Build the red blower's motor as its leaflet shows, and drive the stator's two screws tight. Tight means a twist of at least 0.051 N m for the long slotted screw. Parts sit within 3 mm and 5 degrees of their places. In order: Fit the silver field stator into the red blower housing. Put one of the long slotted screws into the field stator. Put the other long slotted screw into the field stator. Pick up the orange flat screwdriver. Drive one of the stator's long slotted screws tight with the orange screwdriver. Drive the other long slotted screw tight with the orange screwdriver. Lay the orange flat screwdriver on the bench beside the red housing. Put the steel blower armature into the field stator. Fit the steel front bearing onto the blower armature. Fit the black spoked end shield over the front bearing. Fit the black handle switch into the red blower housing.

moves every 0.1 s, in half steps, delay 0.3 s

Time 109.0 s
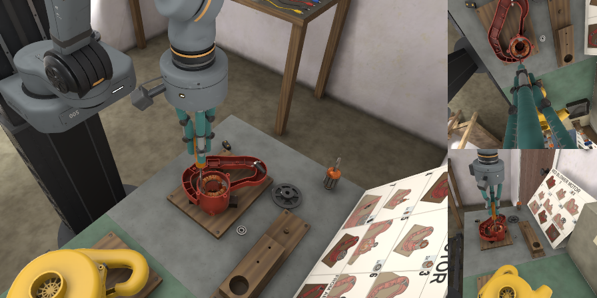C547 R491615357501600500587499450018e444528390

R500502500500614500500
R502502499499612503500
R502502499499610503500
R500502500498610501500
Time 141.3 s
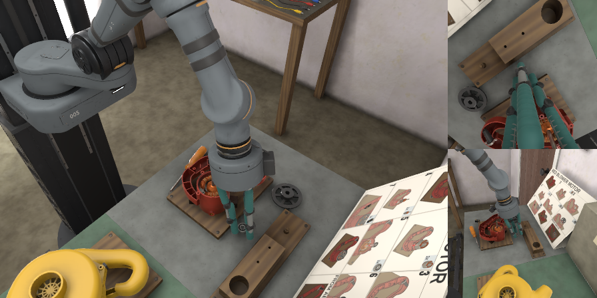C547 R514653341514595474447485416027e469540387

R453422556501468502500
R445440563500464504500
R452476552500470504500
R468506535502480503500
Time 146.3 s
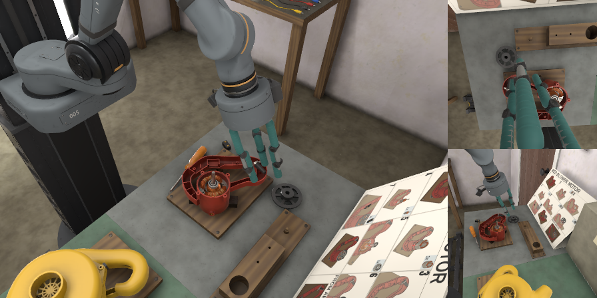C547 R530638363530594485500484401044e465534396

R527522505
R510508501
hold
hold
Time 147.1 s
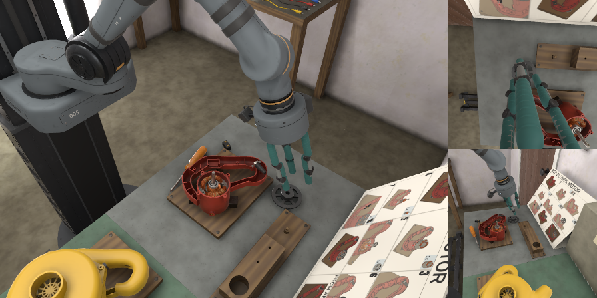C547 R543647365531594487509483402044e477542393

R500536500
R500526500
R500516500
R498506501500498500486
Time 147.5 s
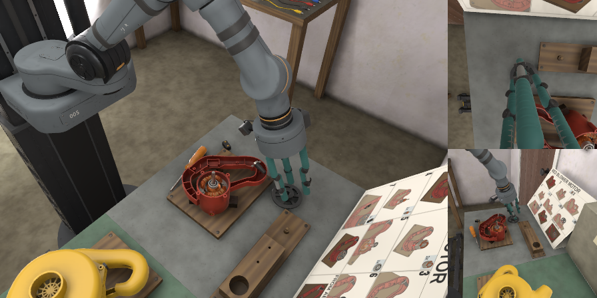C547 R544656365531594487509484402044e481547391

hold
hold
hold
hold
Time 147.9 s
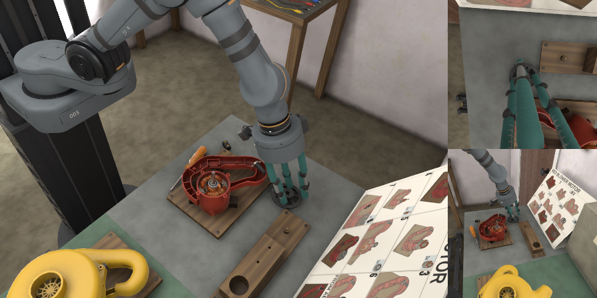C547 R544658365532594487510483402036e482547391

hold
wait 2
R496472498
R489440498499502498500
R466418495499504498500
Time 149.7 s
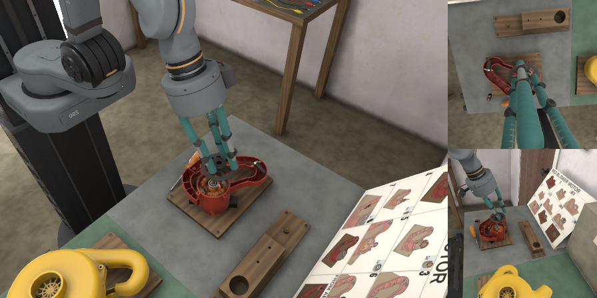C547 R500626359530594482494483402035e439526402

hold
hold
R500506500
R500510500
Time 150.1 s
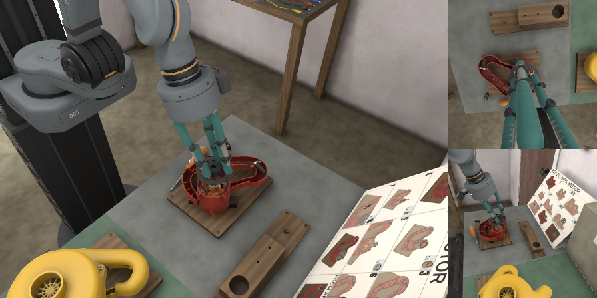C547 R499627358529594482493484402035e439526402

R500510500
R500506500
R500504500
R500504500
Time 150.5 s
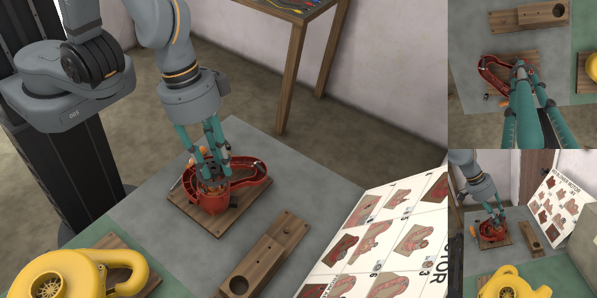C547 R499629358529594482493484402035e440526401

R500504500
R500504500
hold
R500502500
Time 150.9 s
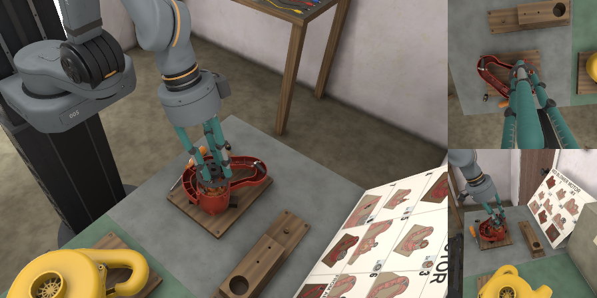C547 R499630358529594483493484402035e440526401

R500502500
hold
hold
hold
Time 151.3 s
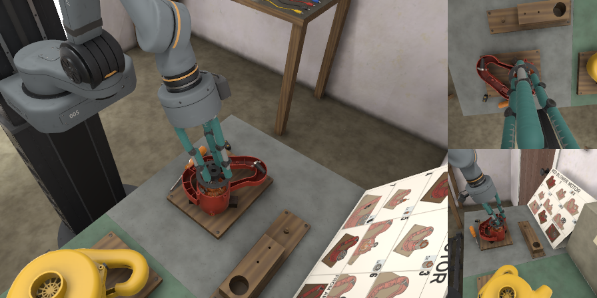C547 R499631358529594483493484402035e440526400

R500514500
R500530500
R500532500
R498524501
R498518501
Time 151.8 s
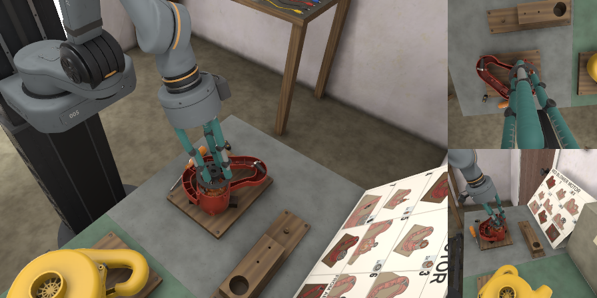C547 R499633358529594483493484402035e442527399

R500514500
hold
hold
hold
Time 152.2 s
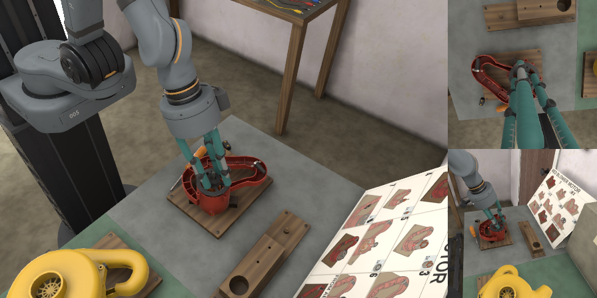C547 R499638358529594483493484402035e445527397

R500502500500500500510
R500502500500500500509
hold
hold
hold
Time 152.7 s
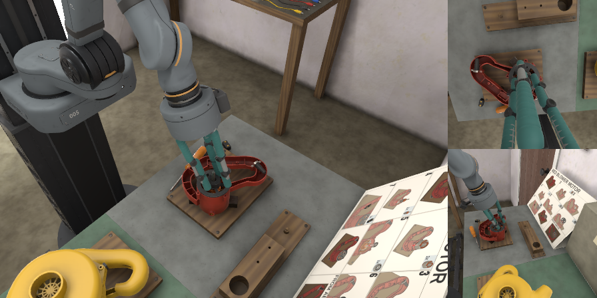C547 R499638358529594482493484402037e445527397

hold
R500474500
R501450502
R501442513502508499500
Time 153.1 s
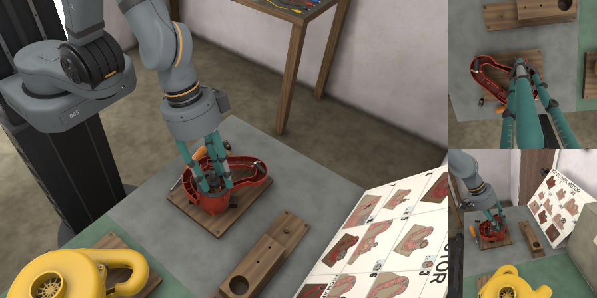C547 R499638358529594482493484402044e445527397

R506452532506518498500
R512484564514536496500
R514516590519552493500
R514534600524556489500
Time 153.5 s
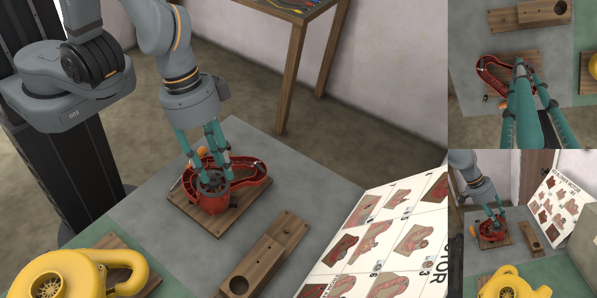C547 R499629360529594482489485402045e439526404

R515538602526556488500
R515542599529558493500
R516544596530558502500
R516548596527556513500
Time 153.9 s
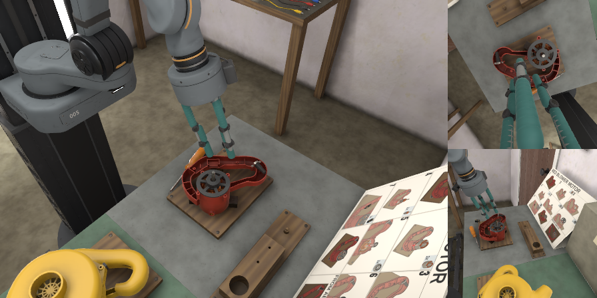C547 R503632379529595487453502412045e442526415

R515546587524552520500
R512542568517540520500
R509536544510528515500
R504520521505514508500
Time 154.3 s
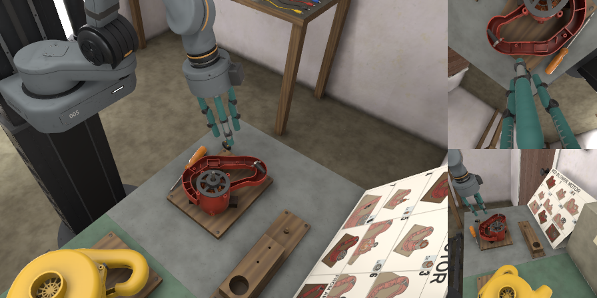C547 R506642400521598495421514440045e455529421

R500506507
hold
R500500500
R502504499
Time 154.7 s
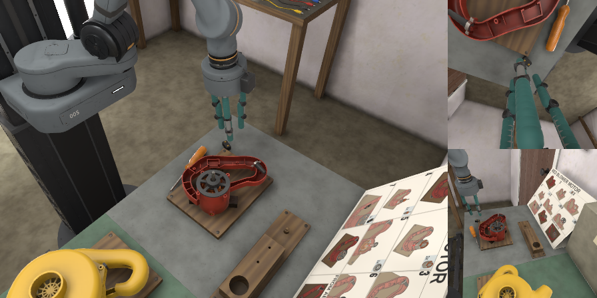C547 R508648408511599499410510457045e463531422

R502520499500498507500
R500538500501498516500
R501544502501498516500
R500538500500498512500
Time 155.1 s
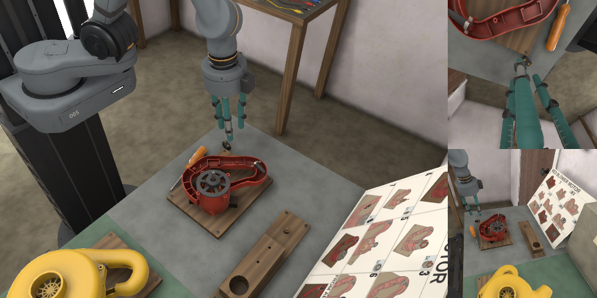C547 R508649408511599500411510456045e465532422

R497528499
R500522500498500501500
R500512500
R501506502500500500482
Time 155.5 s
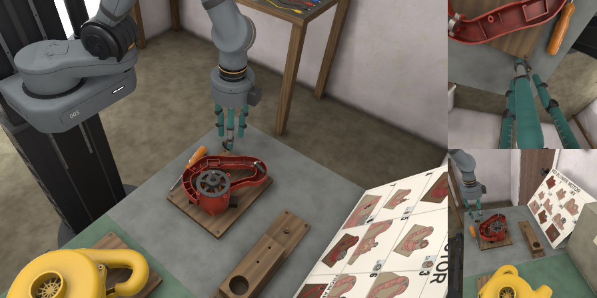C547 R508658408500600500411500455045e474538419

hold
hold
hold
hold
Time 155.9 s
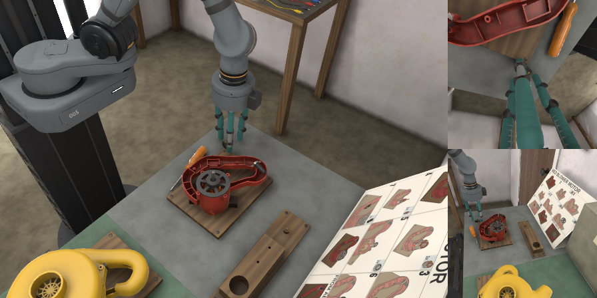C547 R508659408500600499411499455042e475538419

hold
hold
R499504503502498499504
hold
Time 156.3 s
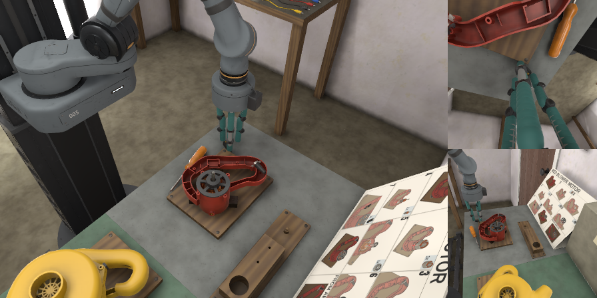C547 R508660408500600499411499455032e475538420

hold
hold
hold
hold
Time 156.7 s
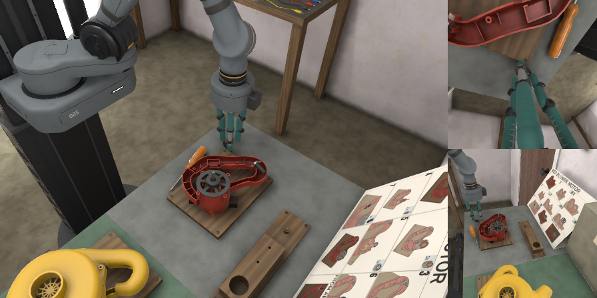C547 R508659408500600499411500455032e475538419

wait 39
R501504502501500502510
R501504502501500502507
hold
R500506500502500499500
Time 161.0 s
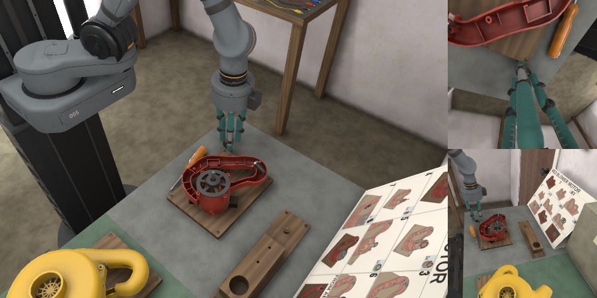C547 R508659408500600499411500455033e475538420

R503506501
R505510504
R508512505
hold
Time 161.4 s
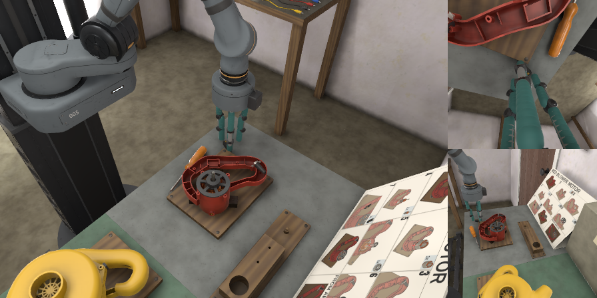C547 R508659408500600499411500455039e475538420

R507512500502500499487
hold
hold
hold
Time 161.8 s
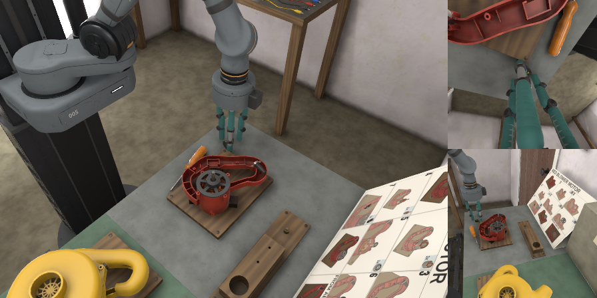C547 R508660409499600498410499456038e475539420

hold
hold
hold
R506510506506498498504
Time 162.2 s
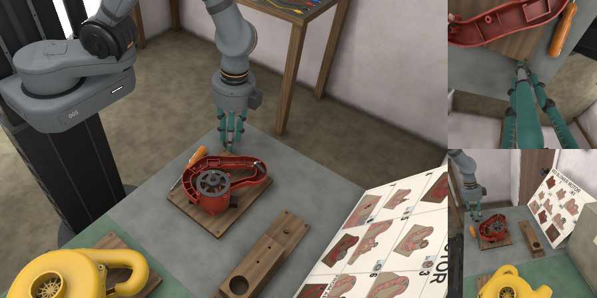C547 R508660408499600498410498456032e475539420

hold
hold
hold
hold
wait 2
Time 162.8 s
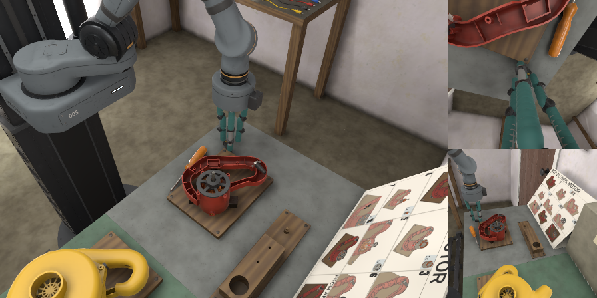C547 R508660408500600498410499456032e475539420

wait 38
R504506502
R501500502
R504500502
R507500503
R509500504
R509500504500500500510
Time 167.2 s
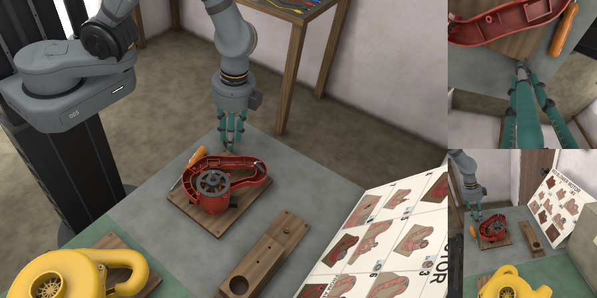C547 R508659408500600500411500455032e475538419

R505500504500500500507
R501500502
hold
hold
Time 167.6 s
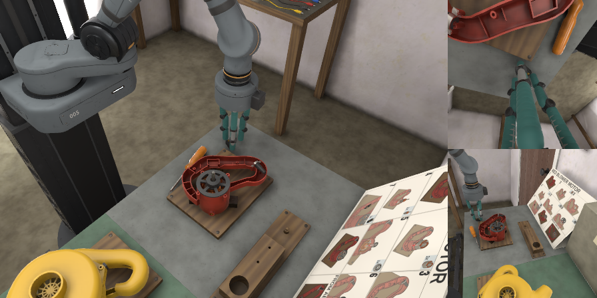C547 R510659409500600500411500455038e476539420

R503504501
R507506503
hold
R501502502500500500487
hold
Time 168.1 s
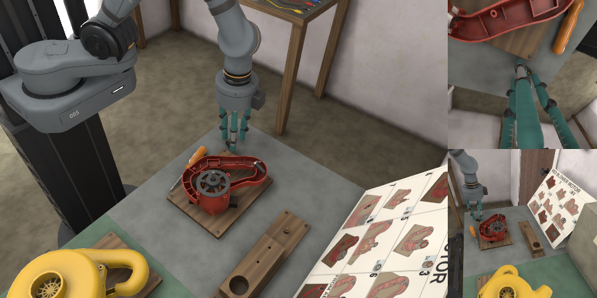C547 R510660409500600500411500455039e476539420

hold
hold
hold
hold
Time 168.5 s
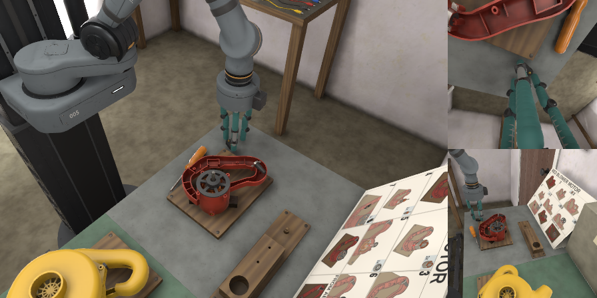C547 R511660409500600500411500455033e477540420

hold
R500500500500500500504
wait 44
R497476495497492499500
R490452485496480498500
R475440464493452493500
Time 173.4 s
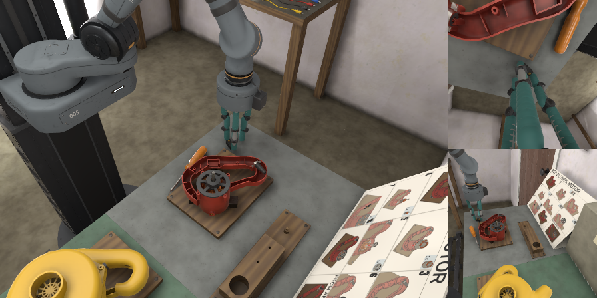C547 R511660409500600500411500455032e477540420

R462442444489424490500
R457448432487408499500
R458458430485406510500
R464472435486412523500
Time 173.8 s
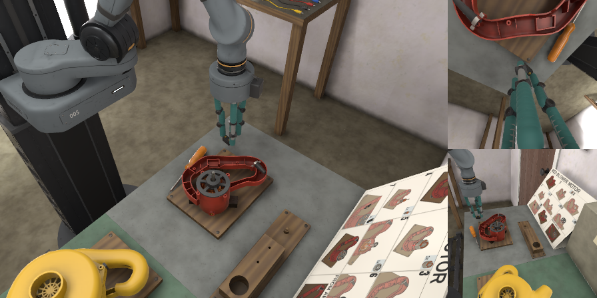C547 R506649402506600495431501427032e464532419

R470486445487428532500
R483508461489452528500
R492526479494474516500
R496522493497488507500
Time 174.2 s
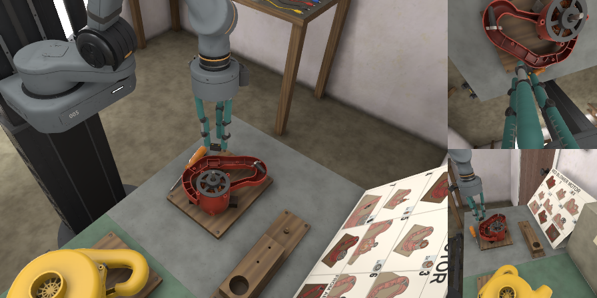C547 R498642389498599488489487401032e458529414

hold
hold
hold
hold
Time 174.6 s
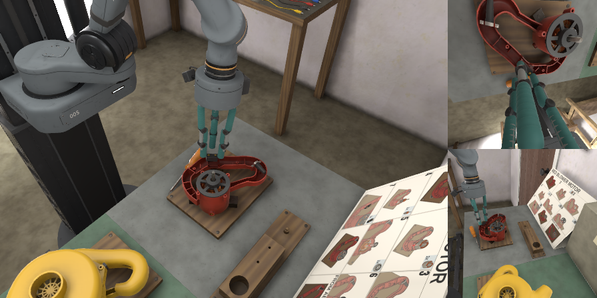C547 R496645386492598484503484401032e463531412

R503506501
R504510500
R504510500
R502510499
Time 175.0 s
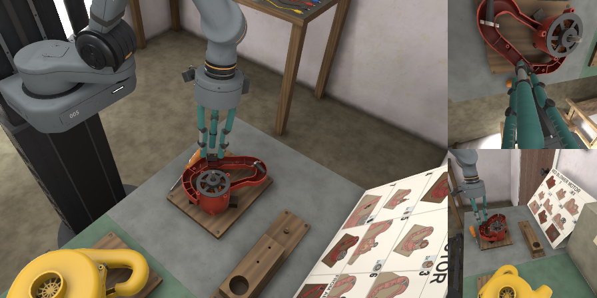C547 R497646386493598484502484401032e463531412

R500506500
R501504502
R503502505
R504502507
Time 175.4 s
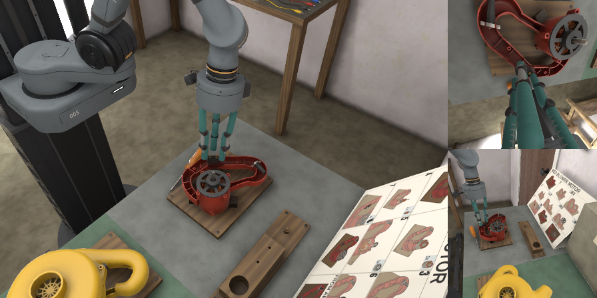C547 R497648386492598484502484401032e465532412

R502502503510500496500
R501502502518500491500
R500502500524498489500
R501502497522496491500
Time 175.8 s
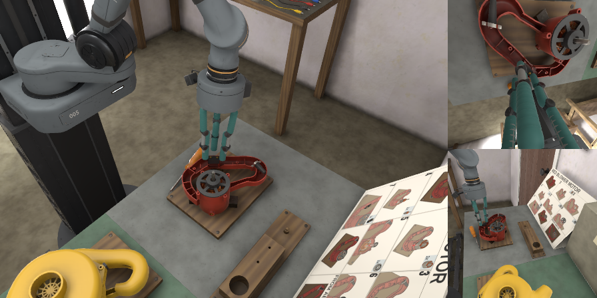C547 R497648386493599486502486401032e465532411

R502502499513502494500
R501502502503508498500
R501504502
R500506500500500500500
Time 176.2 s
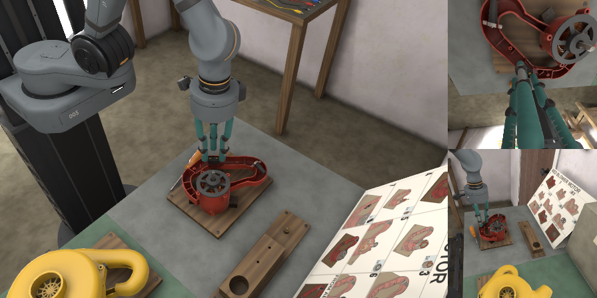C547 R497648386500600500502500400032e461531404

R500506500500498500500
hold
hold
hold
